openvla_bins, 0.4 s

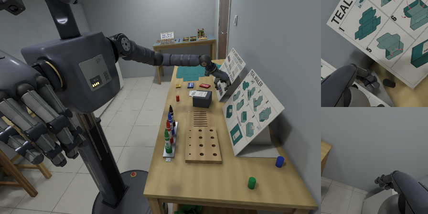R -161 39 244, 13 85 52, 90 12 -42, 96, tips 15 -12 123, 21 106 124, 4 106 125, -13 107 122, -28 104 102. L 400 -122 1119, 18 73 66, -95 -4 30, 33, tips 15 -23 125, 24 -71 126, 6 -71 125, -10 -40 66, -22 -39 60. Base. Camera 657, -13 -85 -52

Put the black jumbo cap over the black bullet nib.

128 128 128 128 128 128 255 128 128 128 128 128 128 128 128 128 128 128 128 128 128 128 137 136 129 130 125 125 86 128 128 128 128 128 128 128 128 128 128 128 128 128 128 128 128 128 128
